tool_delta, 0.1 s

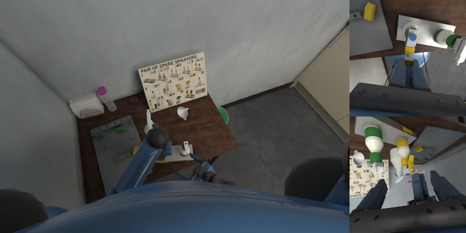R 47 754 161, -64 56 53, -64 0 -77, 94. L -60 774 213, 0 100 1, 100 0 6, 15. Base. Camera 990, 0 88 47, 100 0 0

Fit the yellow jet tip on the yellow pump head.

R500500500 L500500508500500500494 B500500500
